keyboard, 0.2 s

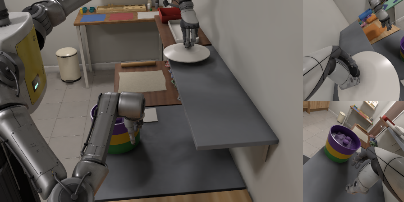R -90 700 871, 0 100 0, 0 0 100, 59, tips 12 13 134, 26 88 135, 7 89 135, -11 43 71. L 150 500 1278, 0 100 0, -28 0 96, 24, tips 15 -30 134, 26 -70 136, 6 -69 135, -12 -47 60. Base. Camera 919, -1 54 84, 100 3 0

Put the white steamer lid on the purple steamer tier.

L> a26 r2 s7 e3 x15 thumb -1 0 0
